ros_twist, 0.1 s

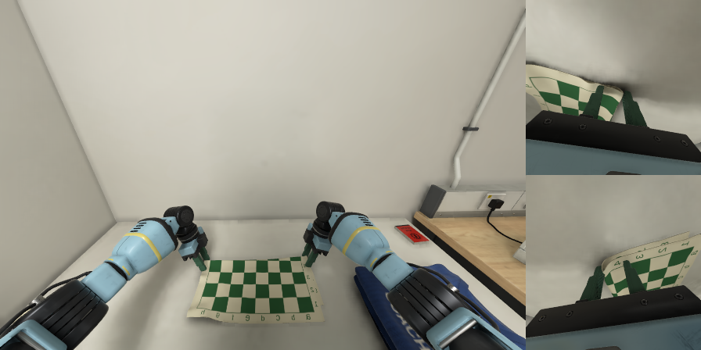R 608 -165 879, -11 30 -95, -99 -5 10, 36. L 597 217 872, -8 -30 -95, 99 3 -10, 35. Base. Head 0 25. Camera 146 0 1442, 91 0 -42, 0 -100 0

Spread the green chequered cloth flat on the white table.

right_twist: {linear: {x: 0.003, y: -0.015, z: 0.037}, angular: {x: 0.00, y: -0.09, z: 0.00}}
right_gripper: {position: 0.041}
left_twist: {linear: {x: 0.003, y: 0.008, z: 0.041}, angular: {x: 0.00, y: -0.09, z: 0.00}}
left_gripper: {position: 0.041}
cmd_vel: {linear: {x: 0.000, y: 0.000}, angular: {z: 0.00}}
head: {pan: 0.00, tilt: 0.00}
